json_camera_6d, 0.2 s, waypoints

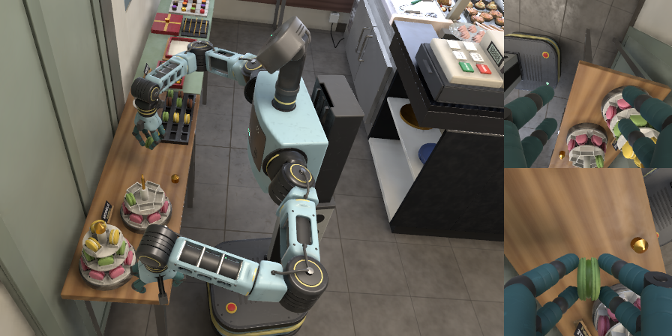R -356 -93 1487, -11 67 73, 91 36 -20, 17, tips 19 -16 132, 19 17 131, -19 17 131, -19 -16 131. L -228 269 1037, -17 52 84, -95 13 -27, 63, tips 19 40 131, 19 -40 131, -19 -40 131, -19 40 131. Base. Camera 1203, 11 -68 -73
{"right": {"position": [-0.356, -0.093, 1.487], "rotation": [0.396, -0.644, 0.654, 0.912, 0.362, -0.196], "gripper": 0.017, "thumb": [0.019, -0.016, 0.132], "index": [0.019, 0.017, 0.131], "middle": [-0.019, 0.017, 0.131], "ring": [-0.019, -0.016, 0.131]}, "left": {"position": [-0.228, 0.269, 1.037], "rotation": [0.245, 0.848, -0.471, -0.955, 0.127, -0.269], "gripper": 0.063, "thumb": [0.019, 0.040, 0.131], "index": [0.019, -0.040, 0.131], "middle": [-0.019, -0.040, 0.131], "ring": [-0.019, 0.040, 0.131]}, "base": [0.000, 0.000, 0.000]}

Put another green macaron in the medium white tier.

{"right": {"position": [-0.398, -0.010, 1.388], "rotation": [0.525, -0.576, 0.626, 0.843, 0.454, -0.289], "gripper": 0.003, "thumb": [0.019, -0.013, 0.131], "index": [0.019, 0.013, 0.130], "middle": [-0.019, 0.013, 0.130], "ring": [-0.019, -0.012, 0.130]}, "left": {"position": [-0.227, 0.270, 1.037], "rotation": [0.239, 0.849, -0.472, -0.957, 0.123, -0.263], "gripper": 0.063, "thumb": [0.019, 0.040, 0.131], "index": [0.019, -0.040, 0.131], "middle": [-0.019, -0.040, 0.131], "ring": [-0.019, 0.040, 0.131]}, "base": [0.000, 0.000, 0.000]}
